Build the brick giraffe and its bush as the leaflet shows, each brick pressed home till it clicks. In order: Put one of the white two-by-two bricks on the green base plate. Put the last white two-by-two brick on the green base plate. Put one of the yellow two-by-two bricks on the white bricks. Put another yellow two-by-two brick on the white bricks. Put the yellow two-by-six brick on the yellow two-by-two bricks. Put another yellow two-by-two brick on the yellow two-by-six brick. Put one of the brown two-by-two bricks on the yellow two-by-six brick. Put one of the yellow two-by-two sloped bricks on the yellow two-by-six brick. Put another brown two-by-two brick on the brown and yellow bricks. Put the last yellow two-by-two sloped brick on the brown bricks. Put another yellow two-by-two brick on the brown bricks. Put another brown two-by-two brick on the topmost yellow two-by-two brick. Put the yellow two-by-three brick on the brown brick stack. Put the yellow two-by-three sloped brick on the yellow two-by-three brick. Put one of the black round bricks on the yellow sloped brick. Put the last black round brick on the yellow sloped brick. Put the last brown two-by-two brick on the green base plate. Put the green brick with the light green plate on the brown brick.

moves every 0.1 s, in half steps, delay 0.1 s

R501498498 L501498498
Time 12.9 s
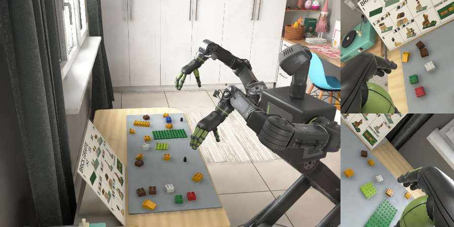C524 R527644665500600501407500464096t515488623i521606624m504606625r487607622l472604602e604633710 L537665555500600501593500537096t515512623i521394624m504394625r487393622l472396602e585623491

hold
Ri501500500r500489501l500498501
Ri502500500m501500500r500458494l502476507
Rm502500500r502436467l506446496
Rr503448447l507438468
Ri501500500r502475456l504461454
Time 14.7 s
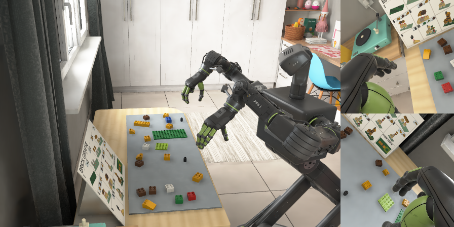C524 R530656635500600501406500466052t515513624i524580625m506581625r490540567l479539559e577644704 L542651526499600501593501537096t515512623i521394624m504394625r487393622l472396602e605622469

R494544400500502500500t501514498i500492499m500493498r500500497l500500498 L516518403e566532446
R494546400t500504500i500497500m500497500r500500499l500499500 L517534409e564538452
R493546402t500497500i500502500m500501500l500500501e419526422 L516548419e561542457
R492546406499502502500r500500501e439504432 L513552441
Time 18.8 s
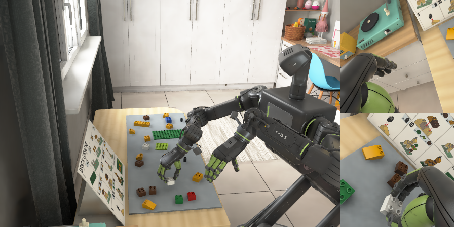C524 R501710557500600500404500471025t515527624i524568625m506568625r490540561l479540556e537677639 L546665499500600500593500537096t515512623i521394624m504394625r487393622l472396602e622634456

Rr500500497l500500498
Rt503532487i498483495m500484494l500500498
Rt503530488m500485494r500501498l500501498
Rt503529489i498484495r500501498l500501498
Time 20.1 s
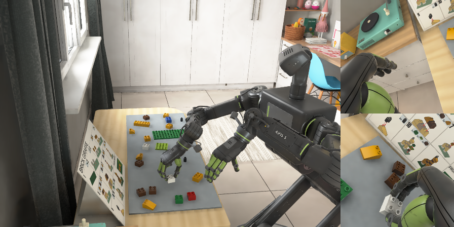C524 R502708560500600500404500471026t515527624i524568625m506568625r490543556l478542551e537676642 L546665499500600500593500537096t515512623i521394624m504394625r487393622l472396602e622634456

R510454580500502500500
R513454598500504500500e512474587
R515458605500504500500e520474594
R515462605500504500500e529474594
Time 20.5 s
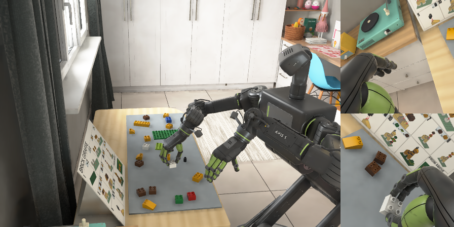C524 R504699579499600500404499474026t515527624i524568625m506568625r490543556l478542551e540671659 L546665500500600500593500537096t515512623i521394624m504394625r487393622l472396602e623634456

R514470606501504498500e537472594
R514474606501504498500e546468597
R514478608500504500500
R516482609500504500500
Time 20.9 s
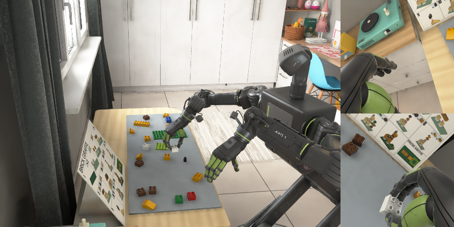C524 R507693602499600500403499477026t515527624i524568625m506568625r490543556l478542551e550664681 L546665500500600500593500537096t515512623i521394624m504394625r487393622l472396602e622634456

R516486609502504501500
R514490608500504500500
R514496608500504500500
R516500609500504500500
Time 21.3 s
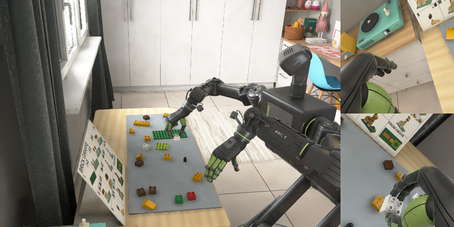C524 R510692626499600500402499479026t515527624i524568625m506568625r490543556l478542551e569652700 L546665500500600500593500537096t515512623i521394624m504394625r487393622l472396602e622634456

R516504609500504500500
R516508607500504500500
R514512606500506500500e594428521
R514518606500506500500
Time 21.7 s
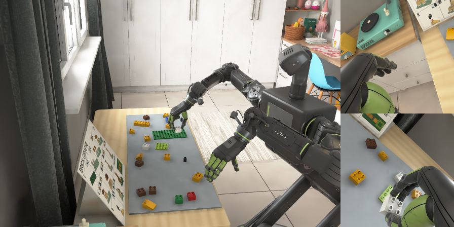C524 R513694650499600500402499482026t515527624i524568625m506568625r490543556l478542551e591634708 L546665500500600500593500537096t515512623i521394624m504394625r487393622l472396602e622634456

R512524606500504500500
R513530604500504500500
R514536602500504500500
R513544598502504501500
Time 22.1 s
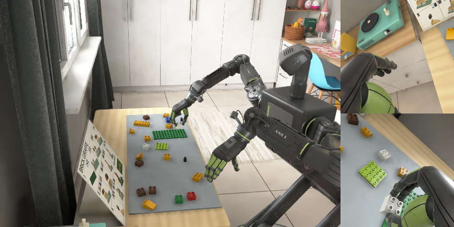C524 R516701673499600500401499485026t515527624i524568625m506568625r490543556l478542551e604624708 L546665500500600500593500537096t515512623i521394624m504394625r487393622l472396602e622634456

R511552591501504502500
R508554571
R507548546
R504532522
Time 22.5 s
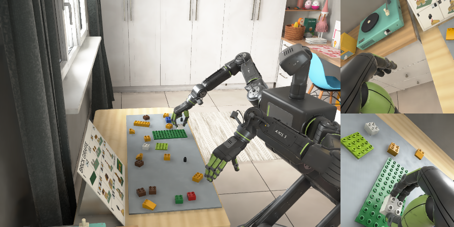C524 R518712689498600500401498487026t515527624i524568625m506568625r490543556l478542551e604623708 L546665500500600500593500537096t515512623i521394624m504394625r487393622l472396602e622634456

R502512507
hold
hold
hold
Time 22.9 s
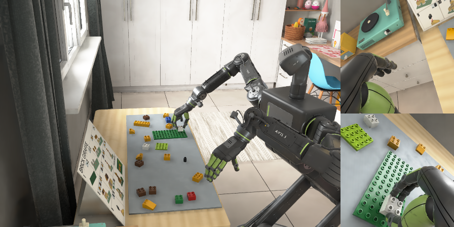C524 R518714690498600500401499487026t515527624i524568625m506568625r490543556l478542551e604624708 L546665500500600500593500537096t515512623i521394624m504394625r487393622l472396602e622634456

hold
R499498496
R497496495
R499496496t502526491i497485495r499501500
hold
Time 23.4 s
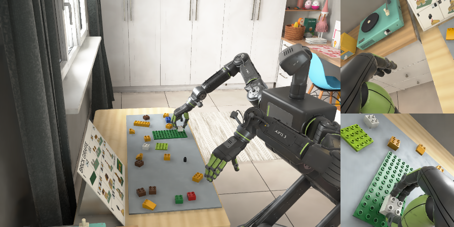C524 R518714689499600500401499487026t515527624i524568625m506568625r490543556l478542551e604624708 L546665500500600500593500537096t515512623i521394624m504394625r487393622l472396602e622634456

hold
R503510497502498499500t503527490
R506520493502496499500
R504516495t503528490i499484495m500486495
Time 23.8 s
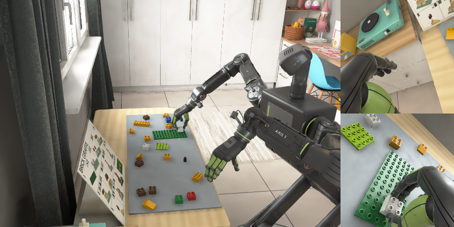C524 R518716689499600501401499485026t515527624i523568625m506568625r490543556l478542551e603625708 L546665500500600500593500537096t515512623i521394624m504394625r487393622l472396602e622634456

R503508497
R501502496t503529489
R502498494
R503498497
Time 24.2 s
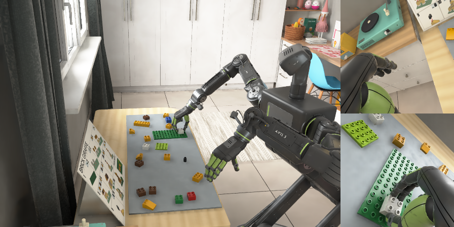C524 R519718688499600501401499485026t515527624i523568625m507568625r490543556l478542551e602625708 L546665500500600500593500537096t515512623i521394624m504394625r487393622l472396602e622634456

R504498501t503528490
R501498504
R497498503
R495500496
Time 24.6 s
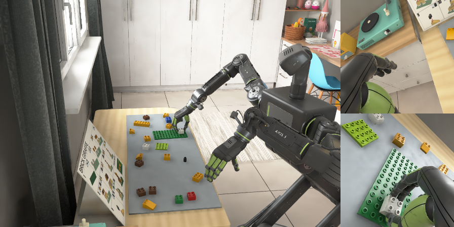C524 R519718689499600501401499485026t515527624i524567625m507568625r490543556l478542551e602625708 L546665500500600500593500537096t515512623i521394624m504394625r487393622l472396602e622634456

R498500493
hold
R504502499t503527490i498485495m499487495
R504512499
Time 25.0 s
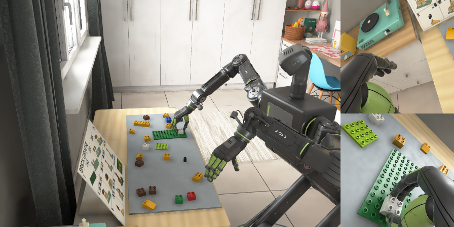C524 R518718689499600501401499485026t515527624i523568625m507568625r490543556l478542551e602625708 L546665500500600500593500537096t515512623i521394624m504394625r487393622l472396602e622634456

R504520499
R504520499
Rt504530489i498484495m499486495
Rt504533487i498482495m499484494
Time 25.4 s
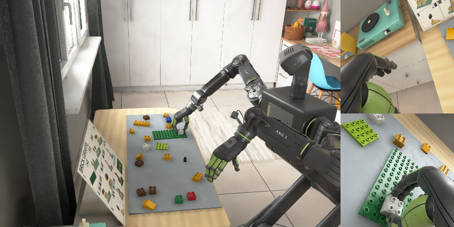C524 R518719689498600501401498485025t515527624i523567625m507568625r490543556l478542551e601626708 L546665500500600500593500537096t515512623i521394624m504394625r487393622l472396602e622634456

R504514501501500496500t504534486i498481494m499483493
hold
hold
R502504499t503526491i498486496m499487496
R501496496t501509498i499495499m500495499
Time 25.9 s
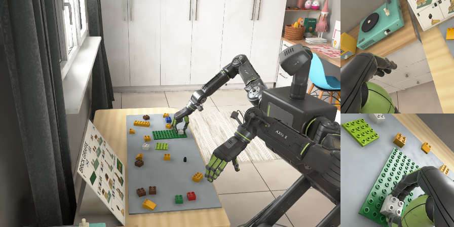C524 R518719689499600502401499485025t515527624i523567625m507568625r490543556l478542551e601626708 L546665500500600500593500537096t515512623i521394624m504394625r487393622l472396602e622634456

R501494498t500499500i500501500m500501500
R501490498
R501478498t500499500i500502500m500502500e511494499
R499466496t500497500i500504500m500504500e515494500
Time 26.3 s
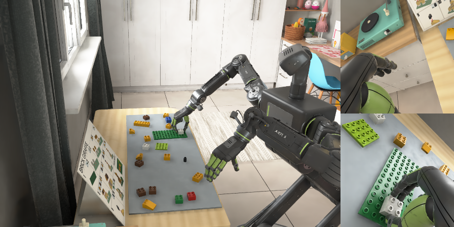C524 R518718688500600502401500485030t515525624i523569625m507570625r490543556l478542551e602625708 L546665500500600500593500537096t515512623i521394624m504394625r487393622l472396602e622634456

R484452483500504500500t500489500i500511500m500510500r500498503l501498502e508496500
R466442467500510500500i500508500m500508500r500499503l500499503
R448448449500514500500t500493500r500498506l501498506
R431454436500516500500r500499504l500500504
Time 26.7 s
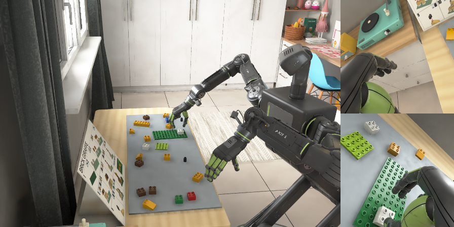C524 R515709685500600502401500488046t515517624i523578625m507578625r490542558l478540553e603625708 L546665500500600500593500537096t515512623i521394624m504394625r487393622l472396602e622634456

R422466431500518500500i501500500l500500502
R421476429498518499500r500500502l500500502
R422488427498518499500r500500502
R422498427500518500500r500500502
